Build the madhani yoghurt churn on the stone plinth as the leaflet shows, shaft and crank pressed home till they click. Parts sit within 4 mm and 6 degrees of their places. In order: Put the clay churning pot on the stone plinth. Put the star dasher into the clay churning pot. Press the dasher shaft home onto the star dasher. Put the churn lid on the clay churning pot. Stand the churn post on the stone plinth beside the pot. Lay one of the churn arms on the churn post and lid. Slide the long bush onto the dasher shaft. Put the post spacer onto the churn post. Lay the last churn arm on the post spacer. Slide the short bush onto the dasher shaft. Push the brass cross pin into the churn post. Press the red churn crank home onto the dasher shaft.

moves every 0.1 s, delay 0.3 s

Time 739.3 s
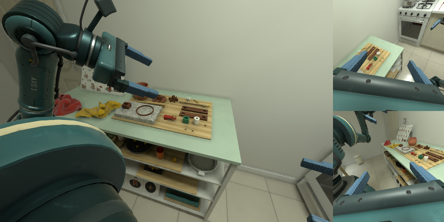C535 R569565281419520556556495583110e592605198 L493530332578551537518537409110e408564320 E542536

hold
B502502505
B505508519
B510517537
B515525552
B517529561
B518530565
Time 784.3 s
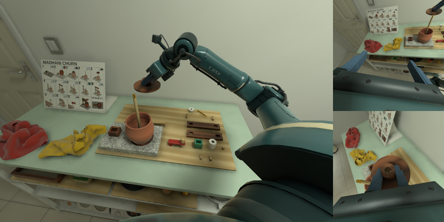C538 R480554371436568534546499589033e577555334 L400529248486551585593537493110e388563163 E468539

R496505471
R497506485
hold
hold
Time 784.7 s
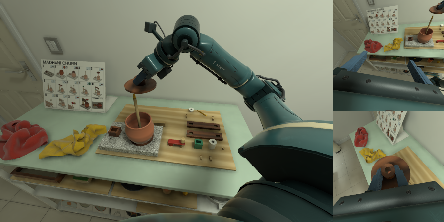C538 R477549353435568534546500589033e575554335 L400529248486551585593537493110e388563163 E468539

hold
R493500504
R486501507
R485504507
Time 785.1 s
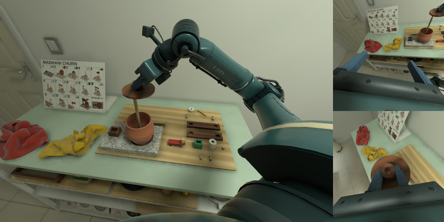C538 R476550351435569533546500589033e575554335 L400529248486551585593537493110e388563163 E468539

R490506505
R495508502500500501500
R499510501
R500512500
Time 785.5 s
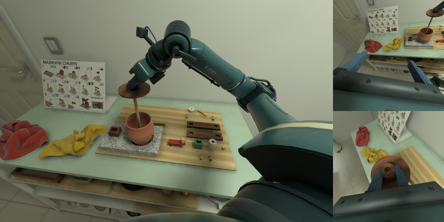C538 R471552353435569533546500589033e570555337 L400529248486551585593537493110e388563163 E468539

R500512500e505501498
R500511500
R500509500
R500507500
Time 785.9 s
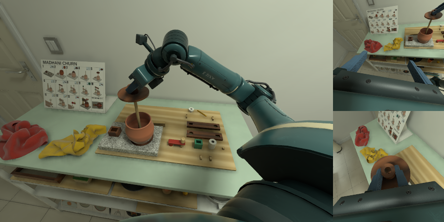C538 R471557353435568533546500589033e572557336 L400529248486551585593537493110e388563163 E468539

hold
hold
hold
R500508499
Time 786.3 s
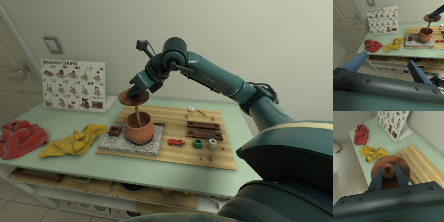C538 R471559354435568533546500589033e573557335 L400529248486551585593537493110e388562163 E468539

R500517499
R500525499
R501530500
R501533500
R500533499
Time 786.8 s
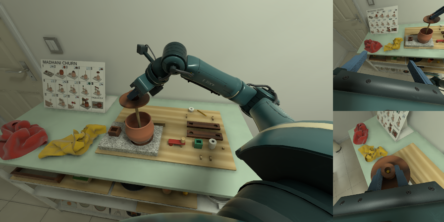C538 R471564353435568533546500589033e575560334 L400529248486551585593537493110e388562163 E468539

R500531499
R500528499
R500522499
R500515499500500500517
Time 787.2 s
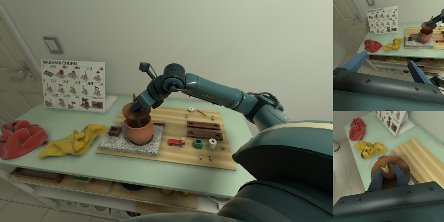C538 R471578353435568533546500589033e578565331 L400529248486551585593537493110e388562163 E468539

R500508500
hold
hold
hold
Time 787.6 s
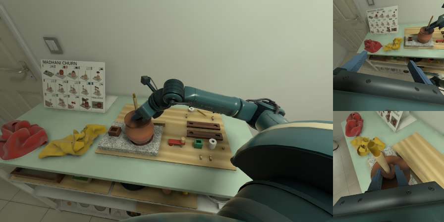C538 R471587353435568533546500589039e579568329 L400529248486551585593537493110e388562163 E468539

hold
R508491496
R517482492
R525471489
R528464488
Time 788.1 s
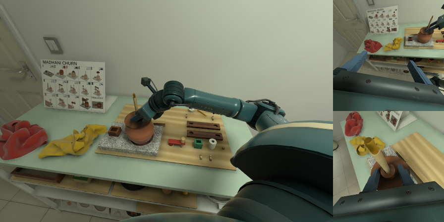C538 R471587353435568533546500589050e580567329 L400529248486551585593537493110e388563163 E468539

R528459491500499499500
R526455495500498499500
R526454498499497499500
R527454498499497499500e516476492
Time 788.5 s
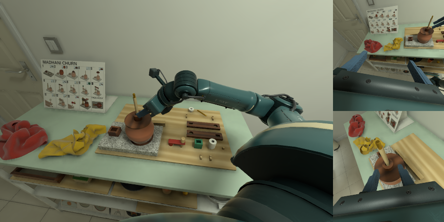C538 R482574348435568533546500589050e590557326 L400529248486551585593537493110e388563163 E468539

R528455498500498499500e515478491
R529456498500498499500e514479490
R530458498499497499500
R530461498499497499500
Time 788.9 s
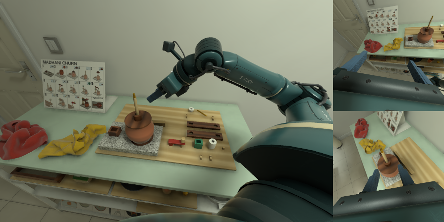C538 R493554347435569531542500591050e597547323 L400529248486551585593537493110e388562163 E468539

R525469498500498499500
R519479499500498499500
R510490500
R503497500
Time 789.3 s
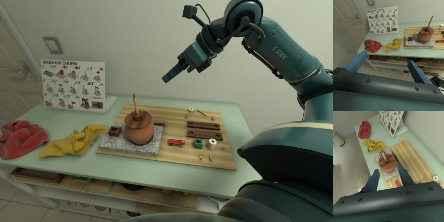C538 R506537346434570528539500592050e602541319 L400529248486551585593537493110e388563163 E468539

hold
hold
R500500500
hold
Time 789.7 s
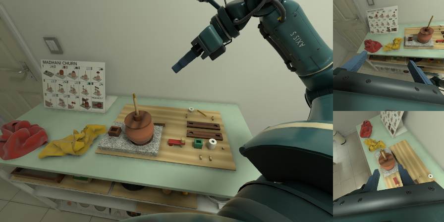C538 R510533346434571527538500593050e603541318 L400529248486551585593537493110e388563163 E468539

B501502497
B502506492
B504511485
B506515479
B508519474
B509522469
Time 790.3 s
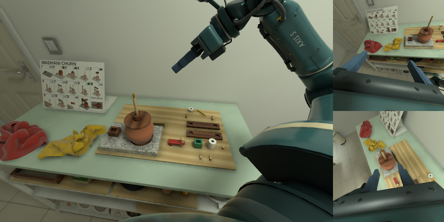C538 R510533346434571527538500593050e603541317 L400529248486551585593537493110e387563163 E468539

B510526464
B511529459
B513532456
B514533453
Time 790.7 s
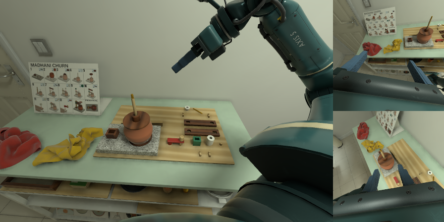C538 R510533346434571527538500593050e603541316 L400529248486551585593537493110e385563164 E468539

B515535450
B515537448
B516538447
B516538446
